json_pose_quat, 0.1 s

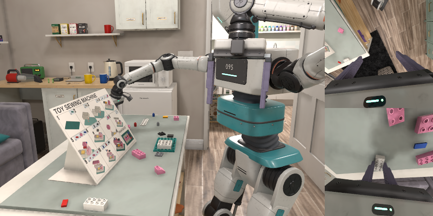R 538 -624 859, 26 -29 -92, 75 66 0, 31. L 354 312 1145, 15 13 -98, -68 73 0, 128. Base. Camera 795 886 1303, -36 -90 -24, -93 37 -2
{"right": {"position": [0.538, -0.624, 0.859], "rotation": [0.180, 0.401, 0.894, -0.081], "gripper": 0.031}, "left": {"position": [0.354, 0.312, 1.145], "rotation": [0.094, -0.363, 0.926, 0.035], "gripper": 0.128}, "base": [0.000, 0.000, 0.000]}

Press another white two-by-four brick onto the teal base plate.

{"right": {"position": [0.526, -0.598, 0.880], "rotation": [0.177, 0.440, 0.876, -0.089], "gripper": 0.021}, "left": {"position": [0.353, 0.313, 1.145]}}
